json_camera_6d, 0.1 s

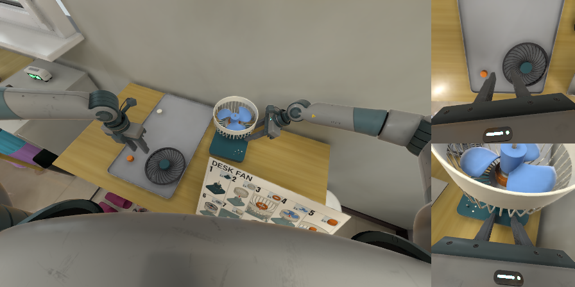R 157 -45 814, -58 30 76, 20 -85 49, 46. L -313 23 700, 0 49 87, 98 18 -11, 43. Base. Head 6 60. Camera 1510, 0 -50 -87
{"right": {"position": [0.157, -0.045, 0.814], "rotation": [-0.789, -0.432, -0.436, 0.198, -0.852, 0.485], "gripper": 0.046}, "left": {"position": [-0.313, 0.023, 0.700], "rotation": [0.212, -0.850, 0.482, 0.977, 0.183, -0.108], "gripper": 0.043}, "base": [0.000, 0.000, 0.000], "head": [0.101, 1.052]}

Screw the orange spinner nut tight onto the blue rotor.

{"right": {"position": [0.154, -0.038, 0.825], "rotation": [-0.792, -0.431, -0.432, 0.199, -0.852, 0.485], "gripper": 0.046}, "left": {"position": [-0.374, 0.040, 0.732], "rotation": [0.048, -0.868, 0.494, 0.999, 0.040, -0.027], "gripper": 0.043}, "base": [0.000, 0.000, 0.000], "head": [0.101, 1.052]}
